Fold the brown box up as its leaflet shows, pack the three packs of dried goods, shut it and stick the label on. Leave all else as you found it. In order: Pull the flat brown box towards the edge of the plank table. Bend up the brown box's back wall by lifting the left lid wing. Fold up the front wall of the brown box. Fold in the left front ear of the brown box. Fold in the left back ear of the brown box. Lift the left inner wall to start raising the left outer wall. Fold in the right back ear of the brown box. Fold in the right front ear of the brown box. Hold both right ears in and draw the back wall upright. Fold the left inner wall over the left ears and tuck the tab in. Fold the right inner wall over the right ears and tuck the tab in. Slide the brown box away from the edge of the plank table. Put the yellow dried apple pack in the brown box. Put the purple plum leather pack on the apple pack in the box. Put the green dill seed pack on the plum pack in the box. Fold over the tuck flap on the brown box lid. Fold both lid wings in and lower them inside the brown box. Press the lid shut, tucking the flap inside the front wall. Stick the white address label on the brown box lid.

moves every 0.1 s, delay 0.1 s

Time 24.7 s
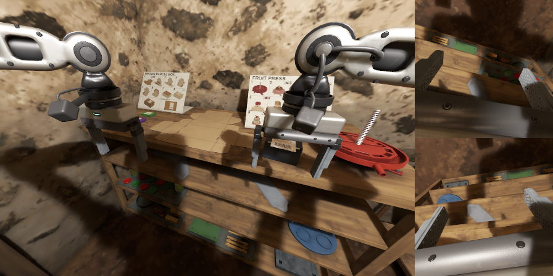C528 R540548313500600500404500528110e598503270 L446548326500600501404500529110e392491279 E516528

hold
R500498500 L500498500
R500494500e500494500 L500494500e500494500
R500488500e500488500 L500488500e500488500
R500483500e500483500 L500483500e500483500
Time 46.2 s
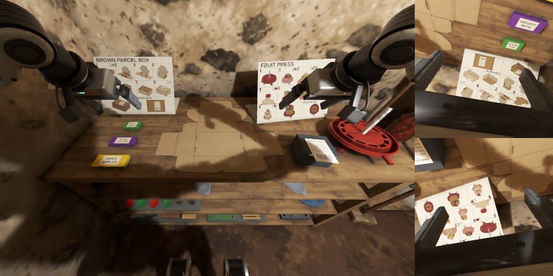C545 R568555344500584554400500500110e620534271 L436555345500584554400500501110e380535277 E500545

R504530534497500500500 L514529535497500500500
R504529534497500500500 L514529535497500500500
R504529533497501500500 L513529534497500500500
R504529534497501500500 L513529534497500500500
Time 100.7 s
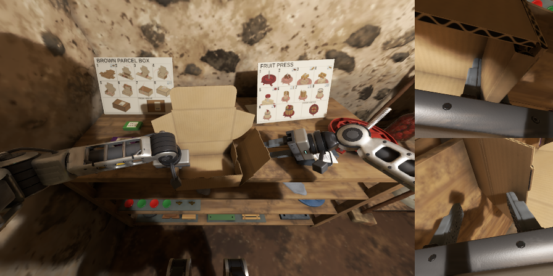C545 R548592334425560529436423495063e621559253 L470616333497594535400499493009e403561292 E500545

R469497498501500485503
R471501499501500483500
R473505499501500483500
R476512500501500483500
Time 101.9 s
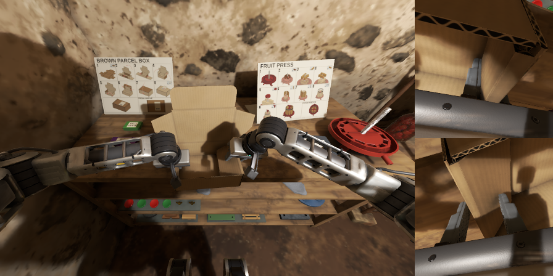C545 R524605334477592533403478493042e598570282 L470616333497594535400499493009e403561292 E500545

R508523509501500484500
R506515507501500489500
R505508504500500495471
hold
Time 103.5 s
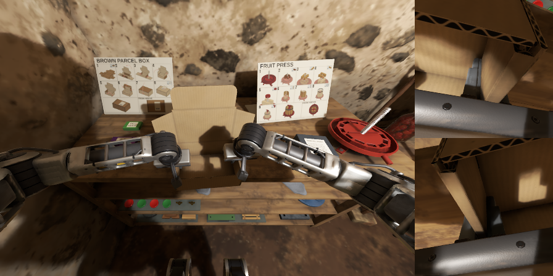C545 R526612338498594534400500492009e591571287 L471616334497594535400500492009e403561292 E500545

R500524502
R500529502
R500528501
hold
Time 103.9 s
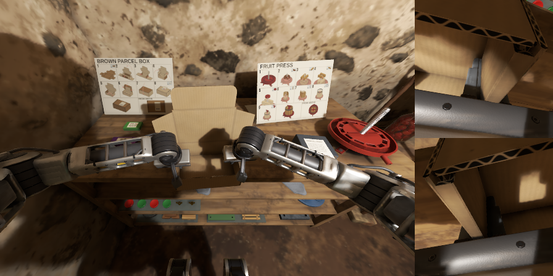C545 R526615339498593536400500493010e591572287 L471616334497594535400500492009e404562293 E500545

hold
hold
hold
L500502503499500500500
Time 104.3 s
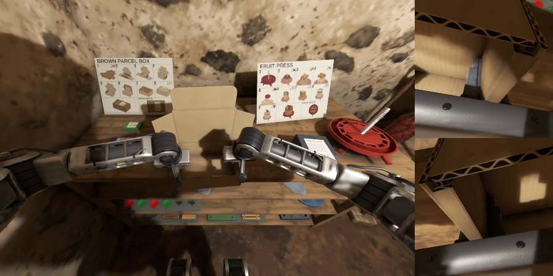C545 R526615339498593536400500493009e591572287 L471616334497594535400500492009e404562293 E500545

hold
hold
L500502502
hold
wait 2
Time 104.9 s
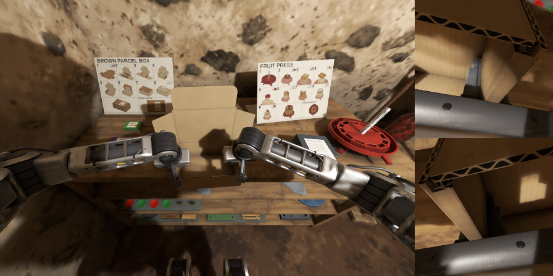C545 R527615338498593536400501493009e591572286 L471616334497594535400500493009e404562293 E500545

hold
R500521500498500500495 L500502502500500500527
hold
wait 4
R500520500 L500501502499501500500
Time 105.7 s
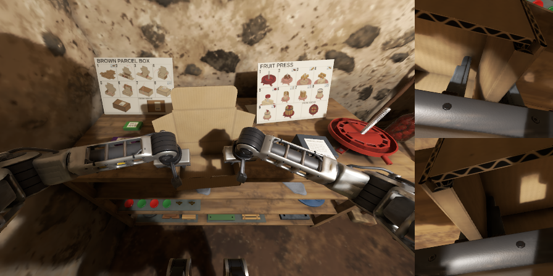C545 R527615338498593536400501493009e591572286 L471615334497594535400500493036e404561293 E500545

R500515500 L500492501497508501500
R500510500 L499480500497515502500
R500505500 L499470500497518503500
R500500500 L500465501497518503500
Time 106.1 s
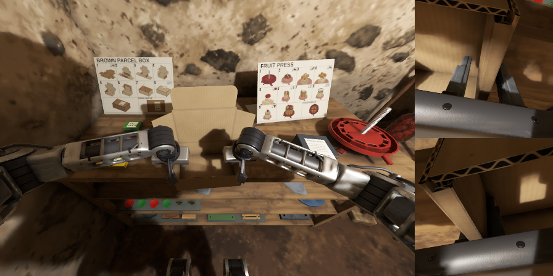C545 R527615338498593536400501493009e592572286 L470611333500595533400498504036e402558293 E500545

R499499500 L499464502497518503500
R499499502 L495466501497518503500
R500500513499501501500 L488473499497517503500
R501500525500502501500 L480480498496517503500
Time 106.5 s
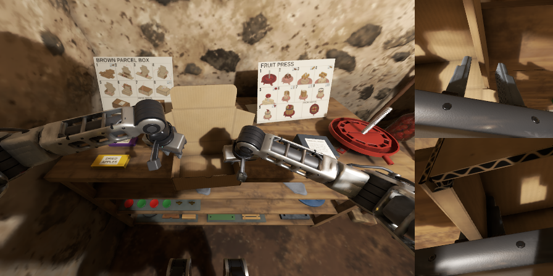C545 R526615338498594534400500492009e591572286 L469595333504596528405494532036e399549294 E500545

R500500529500502500500 L471487498496518503500
R500500529500503500500 L466492498497518502500
R500500529 L464494498497518502500
R501501530501502500500 L463495499497518503540e477487477
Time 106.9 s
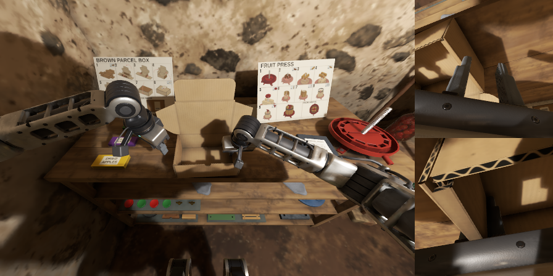C545 R527615350499594533400500496009e586570290 L458588332506597521418493556036e390544288 E500545

R501501530501503500500 L463497500497517503540
R501501528 L463501502497517503530
R501502522500502500500 L463505504497518503500
R501504516 L464508506497518503500
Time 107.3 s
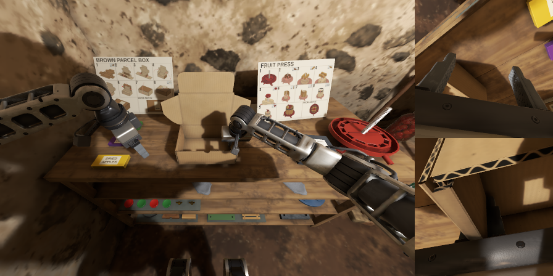C545 R527615363499594534400500499009e580568295 L441586333507599515436493576078e382539279 E500545

R500505508 L464509507497518503500
L464510508497518503500
L464510508497518503500
L464510508497518503500
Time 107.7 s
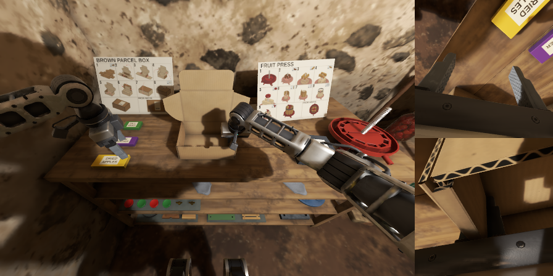C545 R527615367500594535400500500009e578567297 L425590336506599509460494591078e378538273 E500545

L464509508497518503500
L463509508497518504500
L463509508498518504500
L467509507498517503500
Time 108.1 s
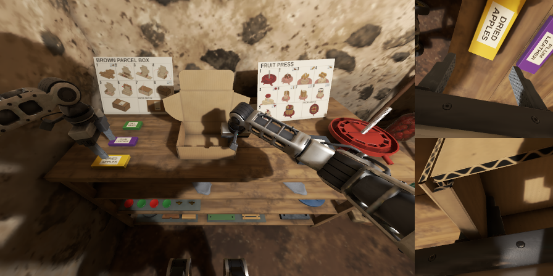C545 R527615367500594535400500500009e578567297 L408594339503600502486498599078e378538272 E500545

L480506504498510502500
L494502502499504501500
hold
hold
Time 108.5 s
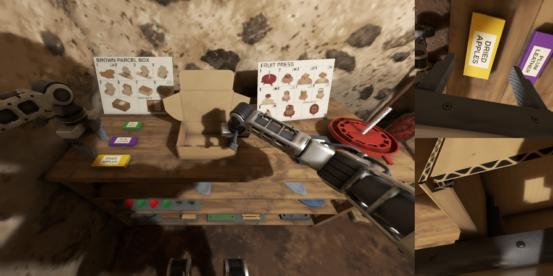C545 R527615367500594535400500500009e578567297 L399596341500600499503501600078e378539272 E500545

hold
hold
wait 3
L502520499500499500500e500502499
L503538498500498500500e501507499
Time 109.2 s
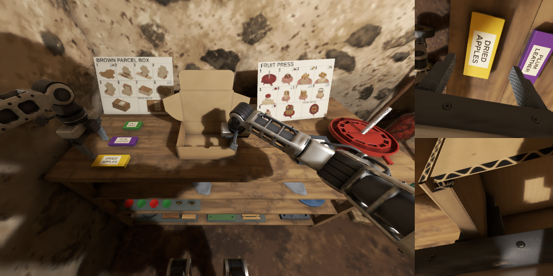C545 R527615367500593535400500500009e578567297 L399597341500600500503500600078e378539272 E500545

L502537499
L501527500
L500523500
L500521500
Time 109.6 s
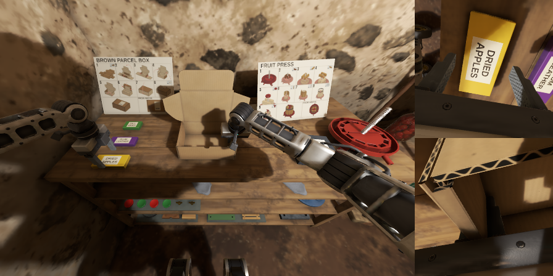C545 R527615367500593535400500500009e578567297 L400612340500600500501500600078e379542273 E500545

L500513501
hold
hold
L500500500500500500497
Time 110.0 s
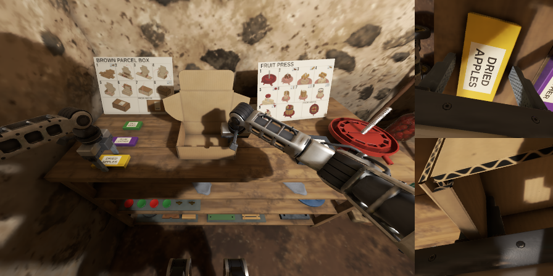C545 R527615367500593535400500500009e578567297 L400617340500600500501500600078e380544274 E500545

hold
hold
L500500501500500500497
hold
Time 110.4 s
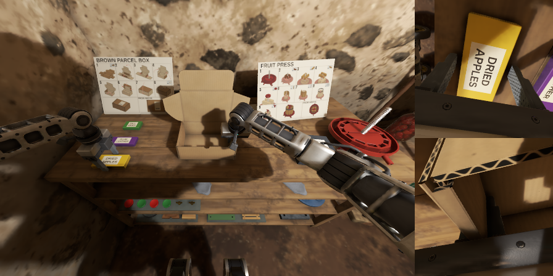C545 R527615367500593536400500500009e578567297 L400616340500600500501500600072e380544273 E500545

L500500501500500500497
hold
L500501500500500500497
hold
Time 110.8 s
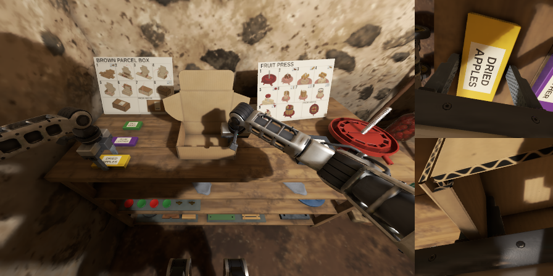C545 R527615367500593536400500500009e578567297 L400616340500600500501500600066e380544273 E500545

L500501500500500500497
hold
L500500500500500500497
hold
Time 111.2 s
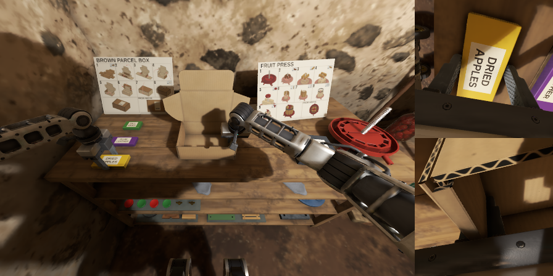C545 R527615367500593536400500500009e578567297 L400617340500600500501500600060e380544273 E500545

L500500501500500500497
hold
L500500501500500500497
hold
hold
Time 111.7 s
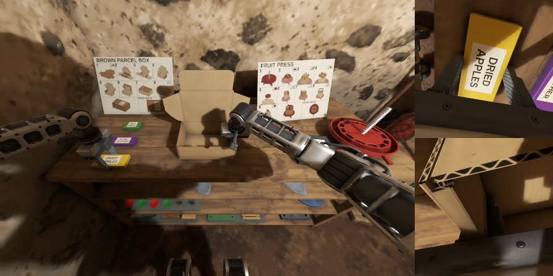C545 R527615367500593536400500500009e578567297 L400616340500600500501500600057e380544273 E500545

L500497500
L500481500
L500466501
L500474501
L500491500
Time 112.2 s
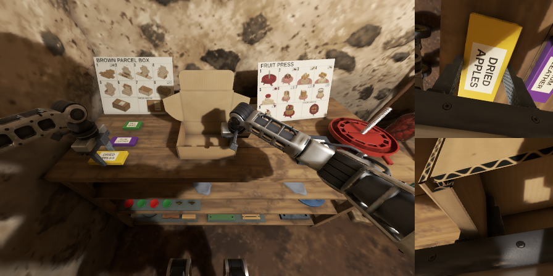C545 R527615367500593536400500500009e578567297 L400608340500600500501500600057e379542272 E500545

hold
hold
L520491507
L540482513
